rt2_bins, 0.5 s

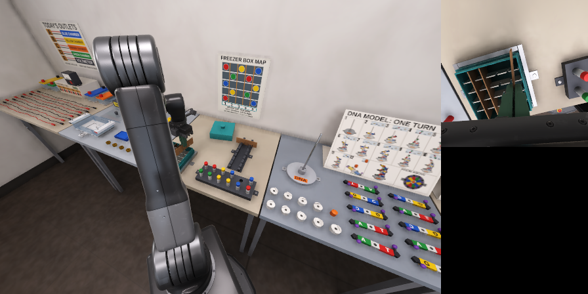R 548 -134 908, 0 -1 -100, -87 -49 0, 1. Base. Camera -93 -36 1443, 67 -32 -67, -43 -90 0

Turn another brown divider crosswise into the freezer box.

0 137 158 118 128 128 163 255 128 128 128
